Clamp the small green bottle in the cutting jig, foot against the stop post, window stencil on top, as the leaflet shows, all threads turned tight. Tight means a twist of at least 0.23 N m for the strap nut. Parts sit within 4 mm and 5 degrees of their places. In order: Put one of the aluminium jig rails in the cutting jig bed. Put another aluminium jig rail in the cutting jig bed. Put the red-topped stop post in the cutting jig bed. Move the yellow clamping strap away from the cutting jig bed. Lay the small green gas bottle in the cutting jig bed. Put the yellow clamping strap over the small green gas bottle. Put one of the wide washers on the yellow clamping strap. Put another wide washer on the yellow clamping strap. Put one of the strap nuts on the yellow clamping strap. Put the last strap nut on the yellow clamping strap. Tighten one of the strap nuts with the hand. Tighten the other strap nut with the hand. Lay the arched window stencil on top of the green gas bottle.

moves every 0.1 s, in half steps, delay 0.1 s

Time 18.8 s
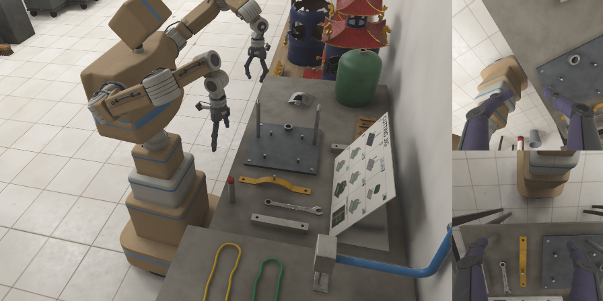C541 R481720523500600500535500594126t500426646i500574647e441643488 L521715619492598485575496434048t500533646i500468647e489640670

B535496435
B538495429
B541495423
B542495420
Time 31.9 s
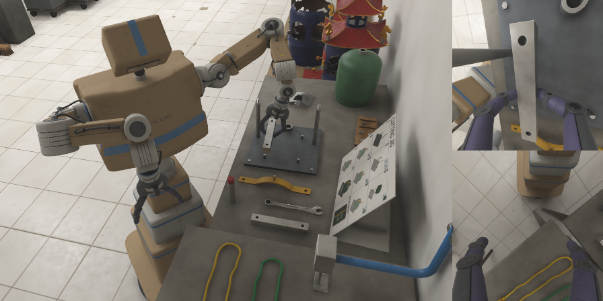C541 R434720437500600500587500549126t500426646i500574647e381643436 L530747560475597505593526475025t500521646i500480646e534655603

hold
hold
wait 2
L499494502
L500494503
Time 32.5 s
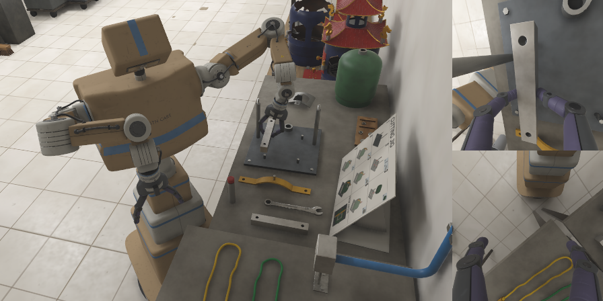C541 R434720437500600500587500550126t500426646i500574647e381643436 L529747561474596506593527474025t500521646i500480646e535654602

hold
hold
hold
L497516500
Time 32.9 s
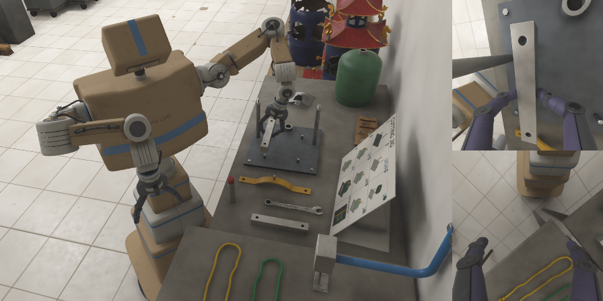C541 R434720437500600500587500549126t500426646i500574647e381643436 L530747561474596506593527474025t500521646i500480646e535654603

L497538500
L499542502
L499532502
L497526500
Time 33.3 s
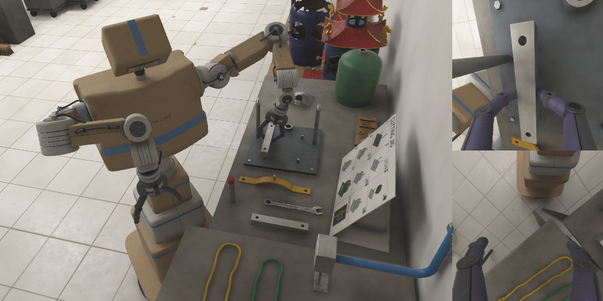C541 R434720437500600500587500549126t500426646i500574647e381643436 L530755561473596506593527474025t500521646i500480646e537658601

L497526500
L497516500
hold
hold
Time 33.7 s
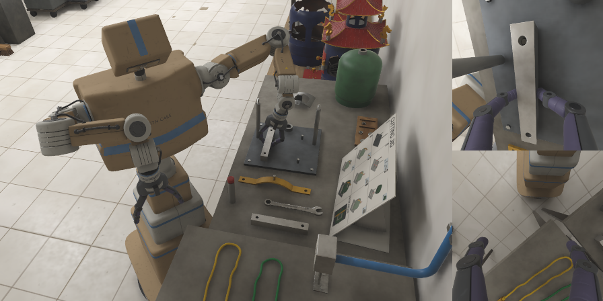C541 R434720437500600500587500549126t500426646i500574647e381643436 L530760561474596506593527474025t500521646i500480645e539662600

L497496500t500476489i500532485
L497496500500502500500t500492497i500512496
Lt500501500i500499500
L497496500501500498500t500503500i500497500
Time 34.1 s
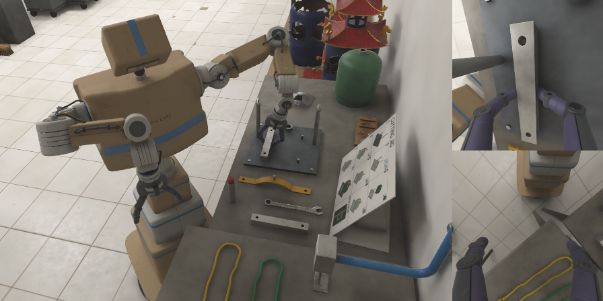C541 R434720437500600500587500549126t500426646i500574647e381643436 L530760561474596506593527473026t500522646i500479646e539662600

L499494502t500504500i500496500
L499488502t500506500i500494500
L497472500
L496456502
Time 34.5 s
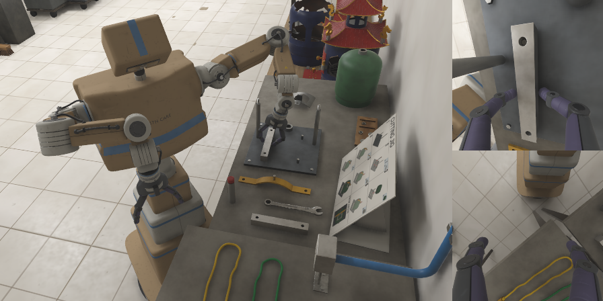C541 R434720437500600500587500549126t500426646i500574647e381643436 L530759561474596507593527474038t500528646i500474646e539662600

L496444502
L497442500
L497460500
hold
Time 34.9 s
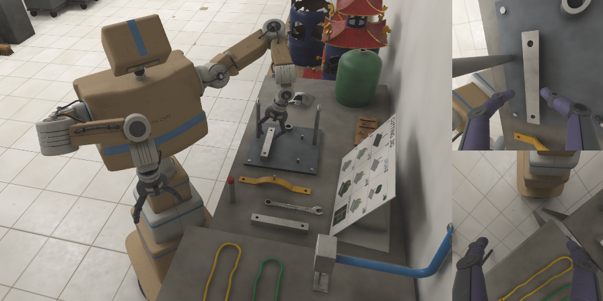C541 R434720437500600500587500549126t500426646i500574647e381643436 L530748561475597507593526474042t500529646i500471646e536655602

hold
hold
L503486453482478512500t500503500i500497500
L508476405465456522500
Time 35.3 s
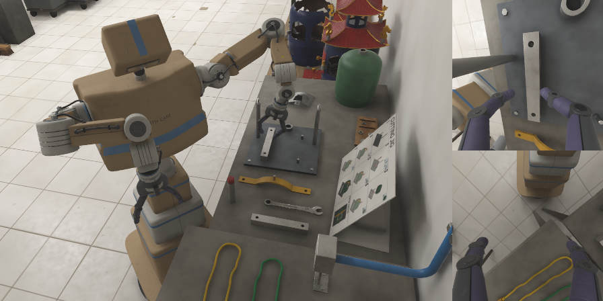C541 R434720437500600500587500550126t500426646i500574647e381643436 L530748560474596506593527475042t500530646i500471646e535654602

L513474380462448527500
L516482377468452529500
L521488373478456528500
L523492380489462526500
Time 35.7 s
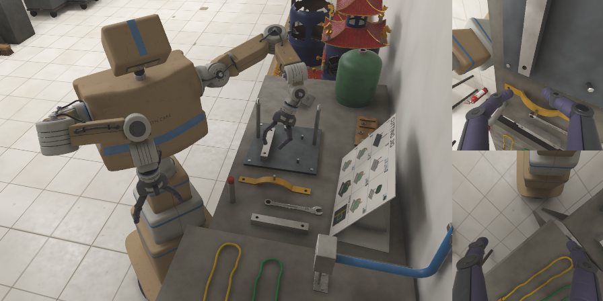C541 R434720437500600500587500549126t500426646i500574647e381643436 L533743534460587471591542499047t500532646i500469646e537661603

L519494406498472523500
L514496434506482516500e529590427
L510494448509488511500e522536430
L511492446509490509500e518506432
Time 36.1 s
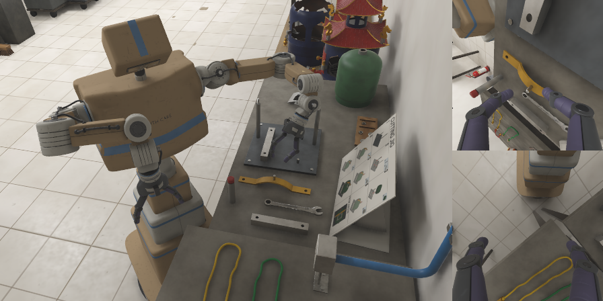C541 R434720437500600500587500550126t500426646i500574647e381643436 L537743516453580464582555516047t500532646i500469646e544683591

L512492445510490510500e517492427
L516492438516488509500e519476411
L520492433520488509500e514464393
L519490431521486508500e507458385
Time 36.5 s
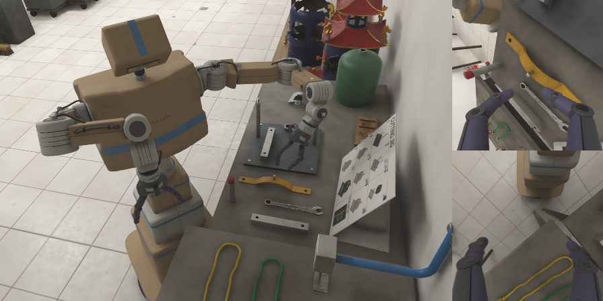C541 R434720437500600500587500549126t500426646i500574647e381643436 L540742504449580468576559527047t500532646i500469646e548682575

L517492419528482505500e493452361
L513496409536476501500e470452334
L506500397543470494500e442454311
L490504388546460483500e419464323
